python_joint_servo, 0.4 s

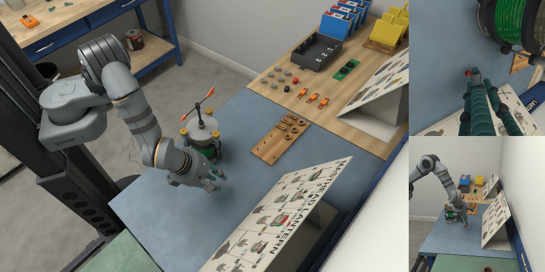R joints 6 65 44 106 40 41 78, 473 -343 887, 45 7 -89, 33 91 24, 30. Torso joints 777. Base. Camera 410 -763 1667, 7 62 -78, 96 -26 -12
arm.servo_j([0.097, 1.132, 0.771, 1.856, 0.698, 0.714, 1.368])
arm.gripper.move(0.030)
torso.move(0.777)
base.move(0.000, 0.000, 0.000)

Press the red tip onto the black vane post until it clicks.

arm.servo_j([0.196, 0.728, 0.759, 1.710, -0.037, 0.730, 2.379])
